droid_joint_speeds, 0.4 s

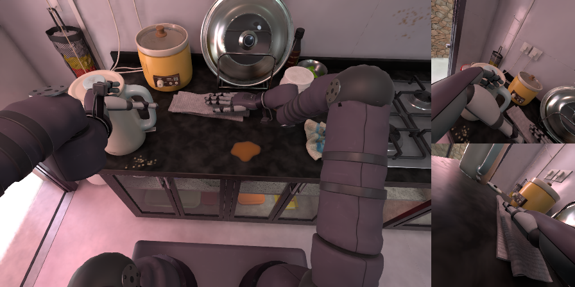R joints -9 51 -18 99 -99 -48 39, 671 -31 777, 11 33 -94, 32 88 34, 31, tips 61 119 83, 27 159 110, 4 171 116, -18 161 111, -41 133 100. L joints 17 -32 19 142 84 -13 -18, 465 229 1076, 77 -43 -47, -49 -87 0, 114, tips 15 24 137, 21 -109 141, 4 -109 141, -13 -110 136, -28 -111 118. Torso joints 432. Camera 45 4 1467, 59 3 -81, 5 -100 0

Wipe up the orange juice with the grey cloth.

[0.04, 0.08, 0.02, -0.02, 0.05, 0.01, -0.08, 0.73, 0.000, 0.000, 0.000, 0.000, 0.000, 0.000, 0.000, 0.000, 0.000, 0.000, 0.000, 0.000, 0.000, 0.000, 0.000, 0.00, 0.00, 0.00, 0.00, 0.00, 0.00, 0.00, 0.00, 0.000, 0.000, 0.000, 0.000, 0.000, 0.000, 0.000, 0.000, 0.000, 0.000, 0.000, 0.000, 0.000, 0.000, 0.000, 0.000]
